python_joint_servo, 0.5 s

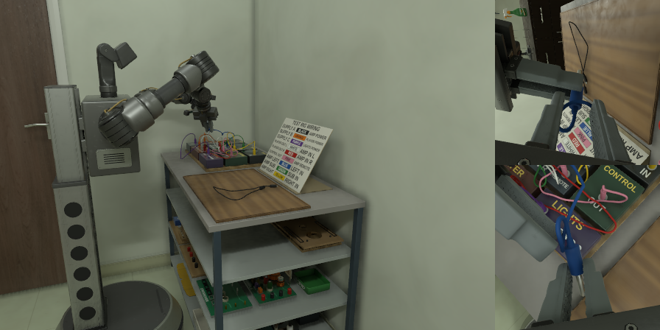R joints 123 -9 -103 90 -51 9 -36, 499 177 224, 28 40 -87, 82 -58 0, 13. L joints 101 63 -96 106 -34 46 144, 504 223 237, -2 -90 -43, 29 41 -87, 28. Torso joints 633. Base. Camera 39 -1516 501, 35 90 -26, 93 -36 0
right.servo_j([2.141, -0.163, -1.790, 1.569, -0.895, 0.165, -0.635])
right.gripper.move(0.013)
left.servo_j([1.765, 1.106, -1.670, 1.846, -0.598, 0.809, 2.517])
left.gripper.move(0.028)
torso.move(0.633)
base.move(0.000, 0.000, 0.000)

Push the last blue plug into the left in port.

right.servo_j([2.139, 0.004, -1.786, 1.762, -0.902, 0.116, -0.635])
right.gripper.move(0.000)
left.servo_j([1.764, 1.107, -1.670, 1.846, -0.597, 0.810, 2.516])
